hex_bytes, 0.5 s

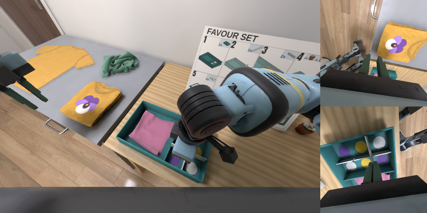R 72 376 115, 0 100 0, -44 0 -90, 2. L -356 261 213, 15 99 -7, 43 0 90, 20. Base. Head 0 53. Camera 432, 0 80 60, 100 0 0

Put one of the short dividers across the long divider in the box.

8017F9899800800800FFF800800800800800800D1E800800800800800
